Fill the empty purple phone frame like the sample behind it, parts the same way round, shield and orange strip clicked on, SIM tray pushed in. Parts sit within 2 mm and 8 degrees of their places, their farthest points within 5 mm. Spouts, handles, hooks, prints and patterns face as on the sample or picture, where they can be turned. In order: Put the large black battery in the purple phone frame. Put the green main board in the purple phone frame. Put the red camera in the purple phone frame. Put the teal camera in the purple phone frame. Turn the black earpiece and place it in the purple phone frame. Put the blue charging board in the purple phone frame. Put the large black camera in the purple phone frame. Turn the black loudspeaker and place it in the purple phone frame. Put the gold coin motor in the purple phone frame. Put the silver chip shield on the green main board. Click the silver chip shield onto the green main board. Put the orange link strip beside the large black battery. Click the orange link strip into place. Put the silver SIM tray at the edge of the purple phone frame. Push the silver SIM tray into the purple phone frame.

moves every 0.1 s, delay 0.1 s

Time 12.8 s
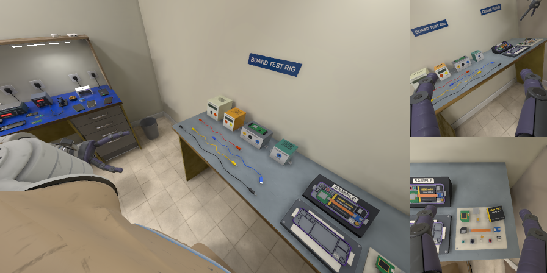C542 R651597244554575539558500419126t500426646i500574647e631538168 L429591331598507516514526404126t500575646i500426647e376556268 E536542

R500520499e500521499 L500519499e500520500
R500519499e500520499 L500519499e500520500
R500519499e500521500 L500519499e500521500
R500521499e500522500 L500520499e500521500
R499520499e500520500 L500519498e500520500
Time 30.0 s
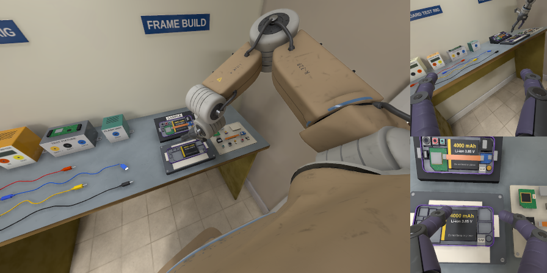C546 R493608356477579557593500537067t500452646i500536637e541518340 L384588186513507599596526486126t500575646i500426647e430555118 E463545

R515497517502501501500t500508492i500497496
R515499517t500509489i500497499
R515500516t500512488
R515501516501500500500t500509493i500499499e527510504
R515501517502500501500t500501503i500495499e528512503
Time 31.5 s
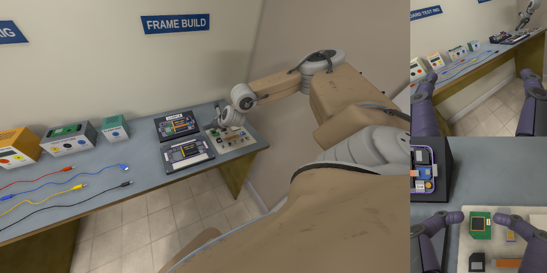C546 R514617381476574562593500536040t500472630i500528630e578535342 L384588186513507599596526486126t500575646i500426647e430555118 E463545

R503509502
R502507500e504510499
R501504500
hold
R501499499
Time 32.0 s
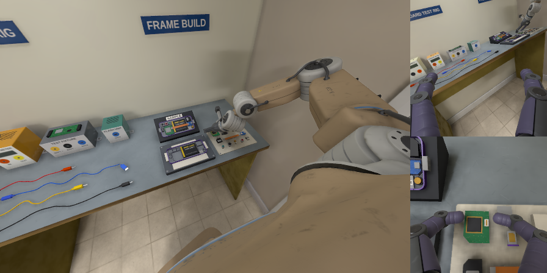C546 R515622382476573564593500536040t500472630i500528630e580540342 L384588186512507599596526486126t500575646i500426647e430555118 E463545

hold
hold
hold
R500500500
R499502501
R499504501
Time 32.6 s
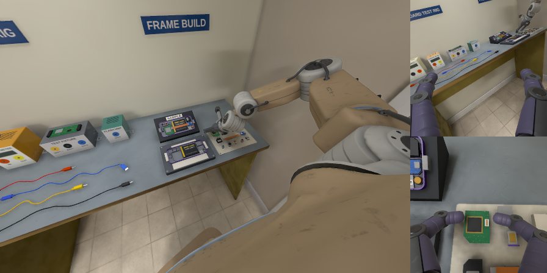C546 R514622382476573564593500536040t500472630i500528630e580540342 L384588186512507599596526486126t500575646i500426647e430555118 E463545

R499505502
R500504502
R501503500
R501501500
hold
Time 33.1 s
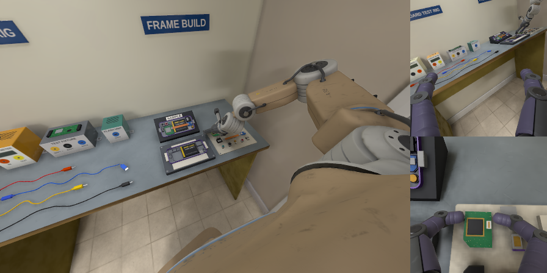C546 R514625383476573563593500536040t500472630i500528630e579541342 L384588186512507599596526486126t500575646i500426647e430555118 E463545

hold
Rt500505500i500495500
hold
Ri500495500
Rt500498500i500499500
Rt500500499i500496499
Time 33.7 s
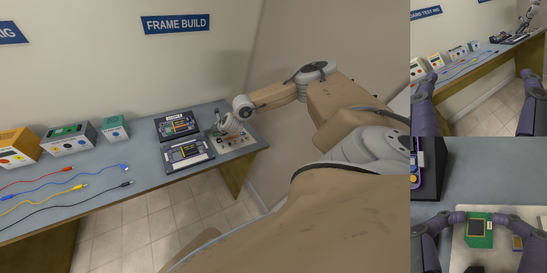C546 R514625383476573564593500536034t500475630i500525631e579541342 L384588186512507599596526486126t500575646i500426647e430555118 E463545

Rt500502498i500494497
Rt500504498i500493497
hold
Rt500505499i500494498
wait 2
R501496500
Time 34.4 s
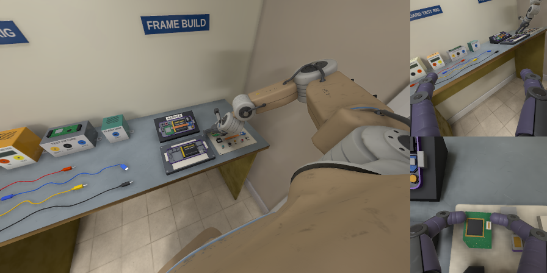C546 R514625383476573564593500536033t500474630i500524630e579541342 L384588186512507599596526486126t500575646i500426647e430555118 E463545

R501493499
R499491498
R497490496
R490488490500499500500
R483488484
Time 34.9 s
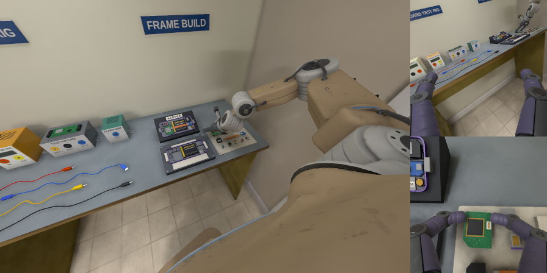C546 R513622382475573563593500536033t500474630i500524631e579540342 L384588186512507599596526486126t500575646i500426647e430555118 E463545

R475490476
R469491471
R465493468500499500500
R463495466e435492499
R463497465e426485491
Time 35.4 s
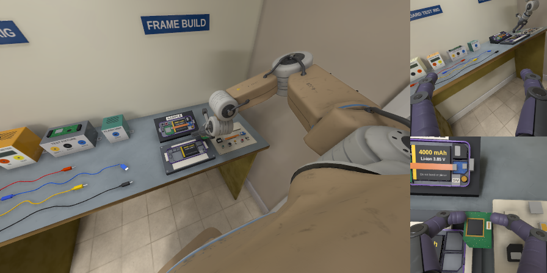C546 R498617369474573563593500538033t500474630i500524631e559537345 L384589186512507599596526486126t500575646i500426647e430555118 E463545

R464498466e426482482
R465500468500500500500e432480474
R467501469e439482469
R473503474e453490471
R480504479e467494476
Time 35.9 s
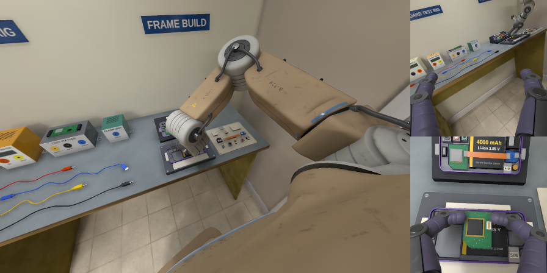C546 R478617351474573563592500538033t500474630i500524631e522528334 L384588186512507599596525486126t500575646i500426647e430555118 E463545

R487505486499499500500e479499484
R493504492
R498502496
R500500499
hold
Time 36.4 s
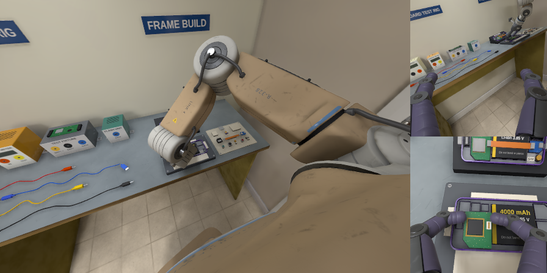C546 R471620344474573563592500539033t500474630i500524631e512528327 L384589186512507599596526486126t500575646i500426647e431555118 E463545

hold
R502500499502500501500
R502501499505500502500
R501502499507500503500e483506485
R501503499508500503500e480505480
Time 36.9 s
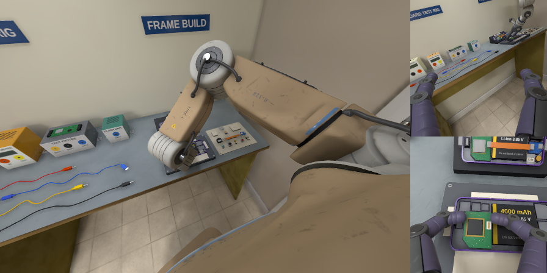C546 R471620344472570566592500539033t500474630i500524631e510529325 L384589186512507599596526486126t500575646i500426647e430555118 E463545

R502502499507500503500
R501501499505500502500
R501501499503500501500
hold
hold
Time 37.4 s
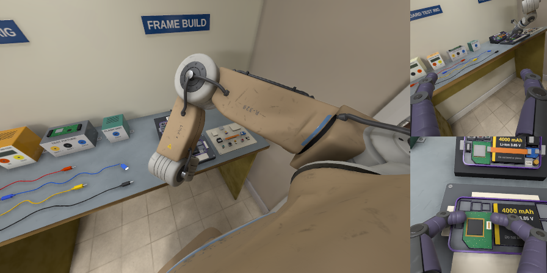C546 R471621344470562572592500539033t500474630i500524631e502533319 L385588186512507599596526486126t500575646i500426647e431555118 E463545

Rt500503498i500495498
Rt500501499i500498499
Rt500499500i500501500
Rt500497500i500504500
Rt500496500
Rt500498500
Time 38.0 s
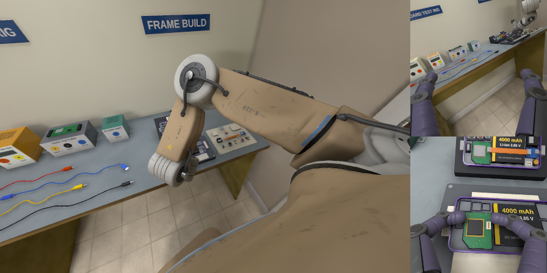C546 R471621344470562572592499539035t500473630i500525631e502533318 L384588186512507599596526486126t500575646i500426647e431555118 E463545

hold
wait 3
R502496500
R502493500t500507500i500494500
R503492500498503499500i500488500
R505492501496507499500e500486497
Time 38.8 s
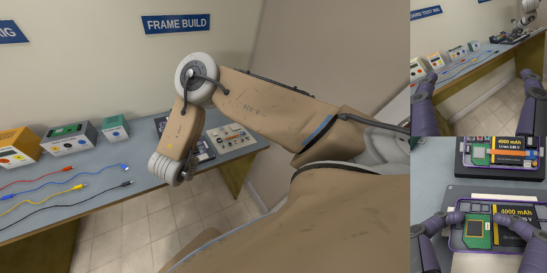C546 R471620344470562572592499539037t500473630i500527631e503532319 L384588186512507599596526486126t500575646i500426647e431555118 E463545

R510493502494511498500i500495500e500480495
R516493503492514498500t500501500i500497500
R522493506491516498500t500502500i500499500
R527494508491517498500t500504500e515484511
R530494508491517499500t500500499i500499499e515480508
